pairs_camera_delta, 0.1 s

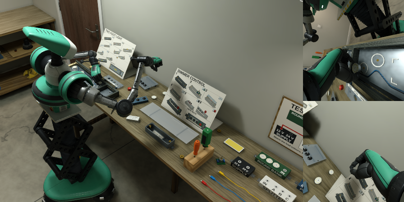R 34 -219 1996, 27 61 75, 44 -77 47, 0, tips 13 41 123, 19 51 125, 7 44 68, -10 41 60, -21 40 54. L -406 -144 2243, 33 75 57, 6 -62 78, 20, tips 15 -22 124, 15 -68 126, 7 -45 63, -10 -43 56, -22 -42 51. Base. Camera 2232, 2 -78 -62

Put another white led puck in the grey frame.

R: position x=+0 y=+0 z=+0 grip=+1 thumb thumb_x=+1 thumb_y=+3 thumb_z=-1 index index_x=+0 index_y=-3 index_z=+0 middle middle_x=+0 middle_y=+0 middle_z=+0 ring ring_x=+0 ring_y=+0 ring_z=+0 little little_x=+0 little_y=+0 little_z=+0 | L: position x=+0 y=+17 z=+14 rotation rx=+0.0 ry=+0.0 rz=-0.1 grip=-15 thumb thumb_x=+1 thumb_y=-12 thumb_z=-2 index index_x=+1 index_y=+12 index_z=-3 middle middle_x=+0 middle_y=+0 middle_z=+0 ring ring_x=+0 ring_y=+0 ring_z=+0 little little_x=+1 little_y=+1 little_z=+1 | base forward=+0 left=+0 turn_left=+0.0
